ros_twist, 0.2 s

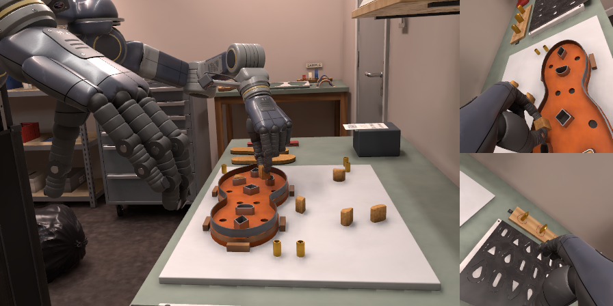R 417 -442 215, 0 0 -100, 100 0 0, 96, tips 15 -12 123, 21 106 124, 4 106 125, -13 107 122, -28 104 102. L 476 82 84, 0 1 -100, -52 85 1, 4, tips 15 -33 124, 16 -61 125, 6 -44 65, -9 -41 58, -21 -41 52. Base. Camera 593 -780 331, -20 95 -24, 98 20 -6

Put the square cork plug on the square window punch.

right_twist: {linear: {x: 0.000, y: 0.000, z: 0.000}, angular: {x: 0.00, y: 0.00, z: 0.00}}
right_gripper: {position: 0.096}
right_thumb: {thumb_x: 0.000, thumb_y: 0.000, thumb_z: 0.000}
right_index: {index_x: 0.000, index_y: 0.000, index_z: 0.000}
right_middle: {middle_x: 0.000, middle_y: 0.000, middle_z: 0.000}
right_ring: {ring_x: 0.000, ring_y: 0.000, ring_z: 0.000}
right_little: {little_x: 0.000, little_y: 0.000, little_z: 0.000}
left_twist: {linear: {x: -0.076, y: -0.065, z: -0.008}, angular: {x: -0.02, y: -0.01, z: 0.90}}
left_gripper: {position: 0.000}
left_thumb: {thumb_x: 0.000, thumb_y: 0.000, thumb_z: 0.000}
left_index: {index_x: 0.000, index_y: 0.000, index_z: 0.000}
left_middle: {middle_x: 0.000, middle_y: 0.000, middle_z: -0.005}
left_ring: {ring_x: -0.005, ring_y: -0.004, ring_z: -0.007}
left_little: {little_x: 0.000, little_y: 0.000, little_z: 0.000}
cmd_vel: {linear: {x: 0.000, y: 0.000}, angular: {z: 0.00}}
